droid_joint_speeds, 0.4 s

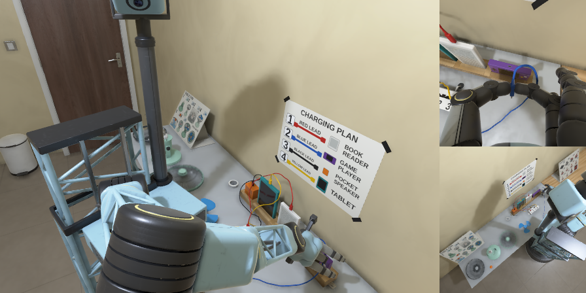R joints 24 57 65 131 58 -9 -39, 495 424 173, 6 71 -71, 100 -8 0, 3, tips 0 -15 158, 30 95 177, 0 11 159, -30 94 176. Torso joints 500. Base. Camera 670 -240 940, -59 63 -52, 72 69 2

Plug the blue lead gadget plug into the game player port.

[-0.25, -0.33, -0.36, -0.09, 0.13, 0.48, -0.07, 1.00, 0.000, 0.000, 0.000, 0.000, 0.000, 0.000, 0.000, 0.000, 0.000, 0.000, 0.000, 0.000, 0.000, 0.000, 0.000, 0.000]
